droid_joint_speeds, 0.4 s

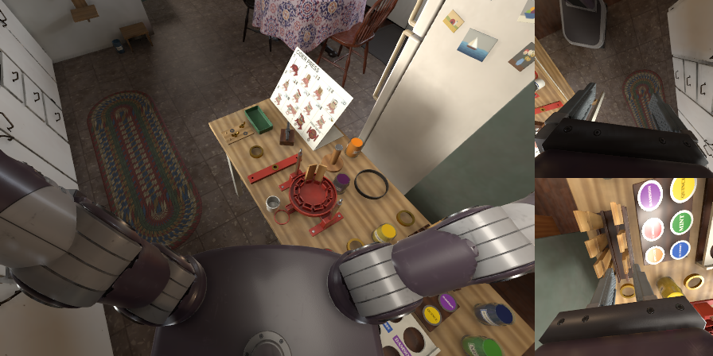R joints 73 60 15 72 -1 33 -100, 197 -647 175, -1 0 -100, -46 89 0, 32. L joints 59 9 16 125 0 31 -59, 210 435 372, 0 0 -100, 1 100 0, 94. Torso joints 899. Base. Camera 7 -2 958, 50 0 -87, -1 -100 0

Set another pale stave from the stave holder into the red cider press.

[0.01, 0.08, 0.02, -0.04, 0.00, -0.06, 0.00, 0.66, 0.00, 0.00, 0.00, 0.00, 0.00, 0.00, 0.00, 0.00, 0.000, 0.000, 0.000, 0.000]
